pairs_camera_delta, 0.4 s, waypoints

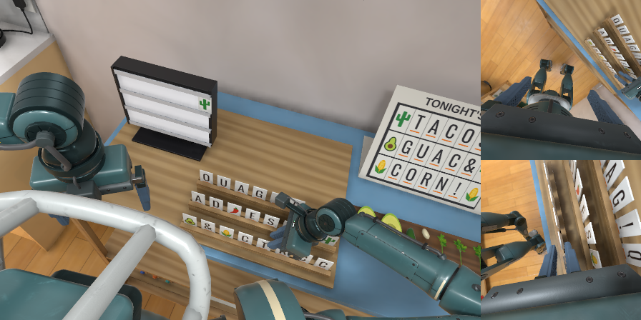R 83 196 781, -49 41 77, 31 -74 60, 16. L -208 75 494, -6 60 80, 97 -15 19, 110. Base. Camera 832, 7 -60 -80

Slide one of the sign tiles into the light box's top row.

R: position x=+0 y=+9 z=+12 rotation rx=+0.0 ry=+0.1 rz=+0.0 | L: position x=+0 y=+0 z=+0 | base forward=+0 left=+0 turn_left=+0.0
